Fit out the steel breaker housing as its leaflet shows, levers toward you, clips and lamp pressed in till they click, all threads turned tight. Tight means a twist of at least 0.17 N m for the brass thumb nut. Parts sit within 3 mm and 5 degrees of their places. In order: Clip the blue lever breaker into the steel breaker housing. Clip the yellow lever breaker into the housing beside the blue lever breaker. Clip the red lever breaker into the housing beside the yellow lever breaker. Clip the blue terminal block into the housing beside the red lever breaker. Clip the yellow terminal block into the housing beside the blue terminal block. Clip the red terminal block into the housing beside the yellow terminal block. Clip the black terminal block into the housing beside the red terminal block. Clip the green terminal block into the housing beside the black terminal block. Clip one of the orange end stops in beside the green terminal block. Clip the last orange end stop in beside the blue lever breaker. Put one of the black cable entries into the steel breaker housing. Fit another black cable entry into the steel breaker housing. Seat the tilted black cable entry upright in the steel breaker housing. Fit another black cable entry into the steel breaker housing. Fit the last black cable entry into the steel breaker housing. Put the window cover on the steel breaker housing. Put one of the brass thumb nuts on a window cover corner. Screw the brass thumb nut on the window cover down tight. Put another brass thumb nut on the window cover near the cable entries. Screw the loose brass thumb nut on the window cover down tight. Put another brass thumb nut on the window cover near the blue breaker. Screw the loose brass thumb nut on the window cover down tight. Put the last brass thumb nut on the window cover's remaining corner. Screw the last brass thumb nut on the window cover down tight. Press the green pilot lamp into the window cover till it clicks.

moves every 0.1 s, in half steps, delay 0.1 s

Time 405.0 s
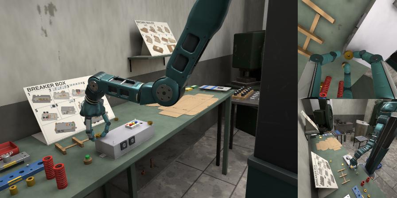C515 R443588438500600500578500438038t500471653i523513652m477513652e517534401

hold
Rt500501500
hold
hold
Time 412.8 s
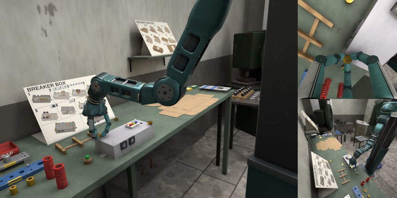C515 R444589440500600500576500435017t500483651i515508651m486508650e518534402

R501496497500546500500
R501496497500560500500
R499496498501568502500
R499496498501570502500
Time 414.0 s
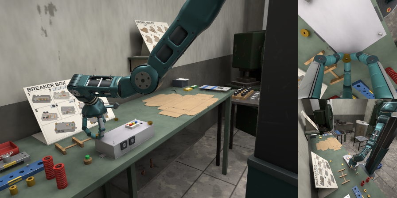C515 R444589440500600500466500406017t500481651i514508650m487507650e500523403

Ri471481476m526483479
Ri471481476m526482479
R505496502500502500500i471481476m526482479
R505496502500510500500t500529482i471481476m526482479
R505496502500518500500i471480476m526482479
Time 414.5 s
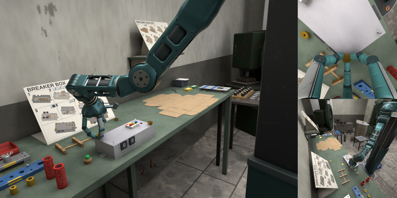C515 R444589440500600500463500407017t500481651i514508650m487507650e500523403

R505496502500530500500i471480476m526482479
R505496502500538500500i471480476m525482479
R505496502500536500500i471480476m525481479
R505496502500528500500i471480476m525481479
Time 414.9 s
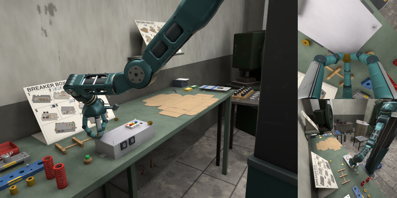C515 R443589440500600501444501417017t500481651i514508650m487507650e495519405

R507496501498518501500i471479476m525481479
Rt500529482i471479476m525481479
Ri469478474m525481479
Ri469478474m525481479
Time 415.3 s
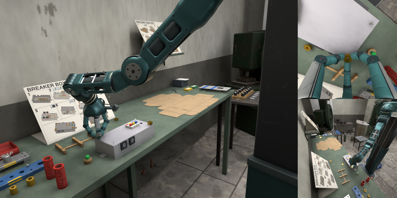C515 R444589440500600500438500422016t500484650i516509651m487507650e495518406

R504498498500500500500i469478473m525481479
Ri469478473m525481479
Ri469478473m525482479
Ri469477473m525482479
Rt500524485i471480477m523484482
Rt500512494i486489492m511492493
Rt500499500i499500500m500500501
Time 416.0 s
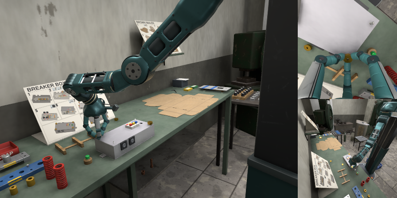C515 R444589440500600500438500422017t500483650i516509651m487507650e494517406

Rt500499500i501500500m499500500
Rt500499500i501501500m499501500
Rt500499500i501501500m499500499
Rt500498500i502501500m499500499
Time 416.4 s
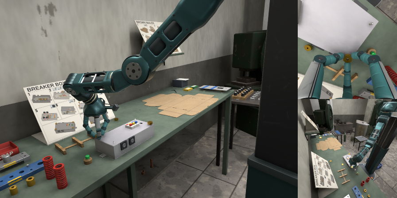C515 R444588440500600500438500422023t500480651i518511652m484509651e494518406

Rt500498499
Rm500500499
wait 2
R499486498
R501468497
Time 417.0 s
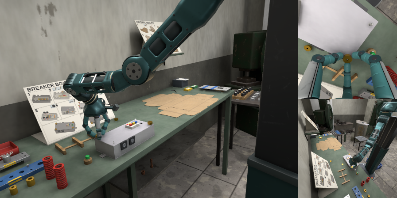C515 R444587440500600500438500422026t500479650i520511652m483510650e495518406

R502454504500494500500
R504450516498484501500t500498501i501501500m498501501
R507468535499468503500t500497502m496502502
R512496548500452504500t500497502i502501501
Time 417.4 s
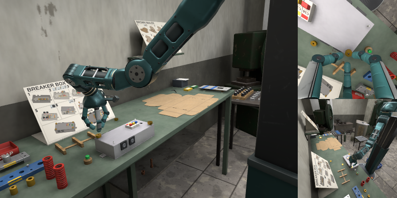C515 R445579443499600500448499415028t500477651i520512652m482510651e498521406

R516512557502442504500m497502502
R516516560504440503500t500499501m498501501
R514512561503438501500t500499500
R511506560502438499500t500499500m499501500
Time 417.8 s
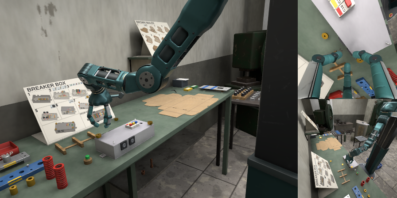C515 R448581455497600500488499401033t500475653i522512652m479512652e506526409

R507504560502438499500
R506510558504440498500
R507516553504442498500
R509520547504448498500
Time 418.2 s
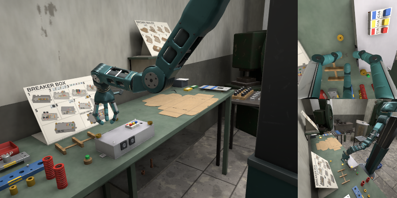C515 R449583468499600500531501405034t500475652i522512652m478513652e510527414

R509520543502456499500
R508520537500464500500
R509516529500472500500
R508512520500480500500
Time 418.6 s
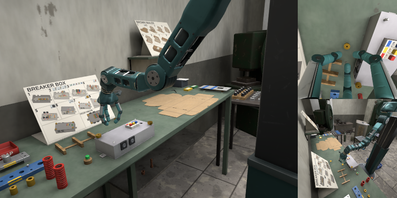C515 R451587475500600501556501417034t500475652i522512652m478513652e512526419

R504506512500488500500
hold
R500500500
hold
hold
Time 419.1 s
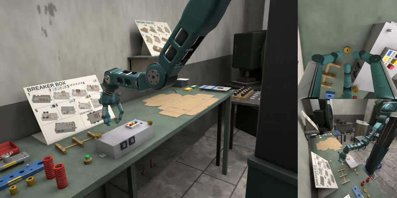C515 R451588477499600501560501420034t500475652i522512652m478513652e513526420

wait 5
R502498499
hold
hold
R500524500499500498500
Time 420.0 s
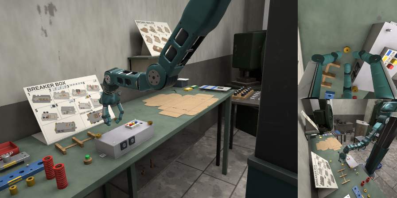C515 R452588477499600501560501420034t500475652i522512652m478513652e513526420

R500546500
R500558500
R500556500
R500546500
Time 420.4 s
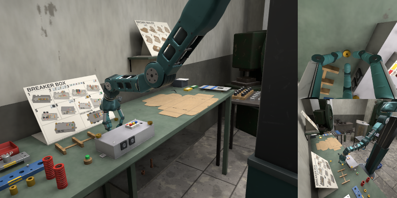C515 R452599477501600500560500420034t500475652i522512652m478513652e511524422

R500530500
R500516500
R500504500500500500500
hold
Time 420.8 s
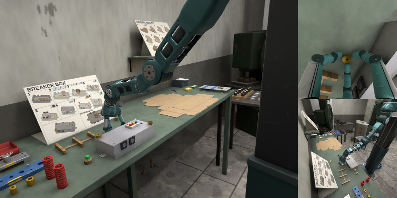C515 R452603477500600500560500420034t500475652i522512652m478513652e509522423

Rt500503500i498499500m502499500
Rt500505500i496497500m504498500
hold
Rt500505500i495497500m504498500
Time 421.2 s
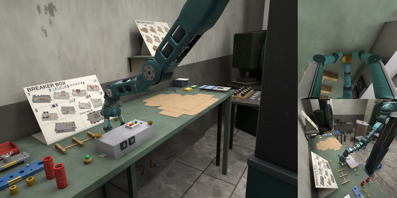C515 R452603477500600500560500420027t500479652i519511653m481511652e509522423

Rt500505500i495497500m504498500
Rt500505500m504498500
Rt500501500i499499500m501500500
Rt500503498i495497497m505497497
Rt500507496i490495494m509495495
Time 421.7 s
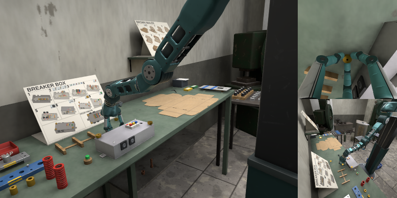C515 R452603477500600500560500420021t500482653i516509653m483510653e509522423

Rt500509495i488493493m511494494
Ri489494494
Rt500508497i490494495
hold
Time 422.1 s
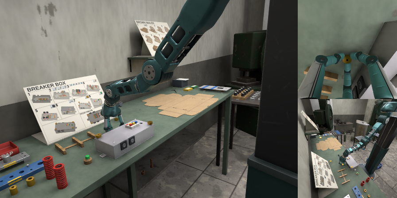C515 R452603477501600500560500420019t500483652i515508652m484509652e509522423

hold
R501490502
R501482502
R500474500
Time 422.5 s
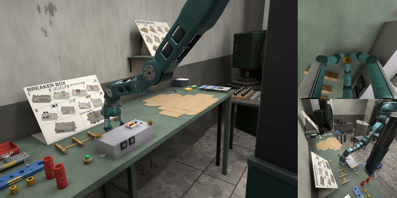C515 R452602477500600500560500420019t500483652i515508652m484509652e510523422

R499470498
R499472498
R502478499
R500486500
